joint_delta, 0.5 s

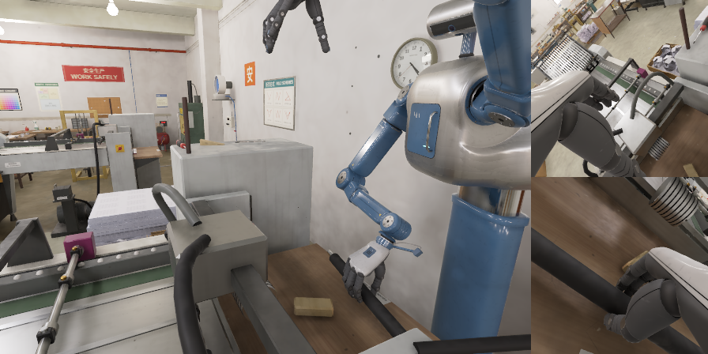R joints 29 17 -96 108 -8 -83 81, 378 122 1019, -1 -3 -100, 95 30 -2, 36, tips 24 39 176, 29 98 179, 6 97 178, -18 97 173, -39 94 155. L joints 125 38 -81 104 90 -98 65, 653 122 1867, 0 0 -100, -100 0 0, 136, tips 21 16 175, 30 -148 177, 6 -149 178, -18 -150 173, -40 -147 146. Torso joints 817. Camera 785 1017 1725, -4 -96 -27, -100 4 -1

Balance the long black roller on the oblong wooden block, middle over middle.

R531471583465550450518485t501537487i499478494m501489496r500496499l500499500 L500501500503500500502500
